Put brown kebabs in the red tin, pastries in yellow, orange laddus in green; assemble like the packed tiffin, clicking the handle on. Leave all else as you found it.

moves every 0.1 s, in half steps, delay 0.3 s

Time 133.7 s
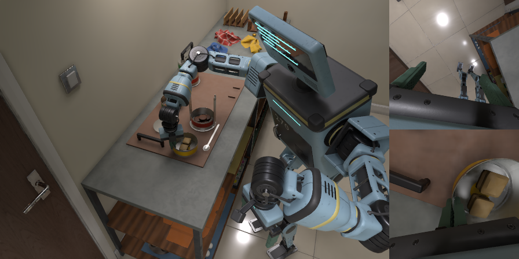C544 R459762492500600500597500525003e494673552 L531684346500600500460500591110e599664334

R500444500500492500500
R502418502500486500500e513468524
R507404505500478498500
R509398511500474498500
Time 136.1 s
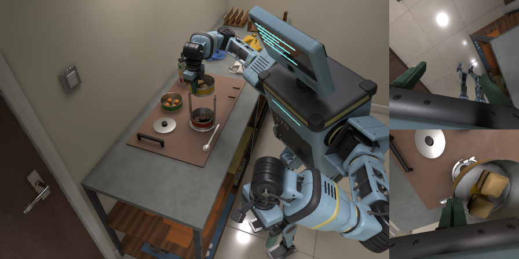C544 R488705531500600500553500585003e527670595 L531684346500600500460500591110e599664334

R500570500
R502574500
R502574500502500500500
R500574500
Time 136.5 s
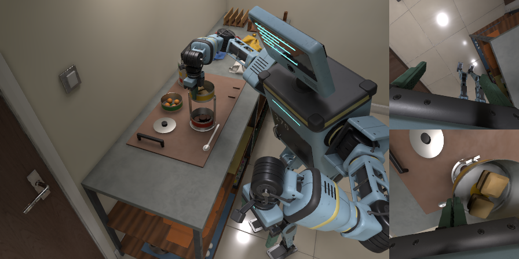C544 R488717531501600500553499585003e527672596 L531684346500600500460500591110e599664334

R500570500
R500560500
R500548500
R500536500
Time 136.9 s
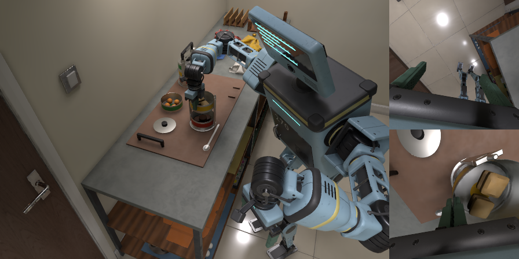C544 R488734531500600501553499585003e528676597 L531684346500600500460500591110e599664334

R502526500
R502514500
hold
hold
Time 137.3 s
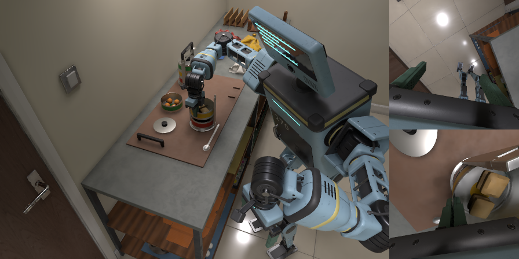C544 R488744531500600501553499585003e527677596 L531684346500600500460500591110e599664334

hold
R500502502
R500506502
R500510502
R500512500
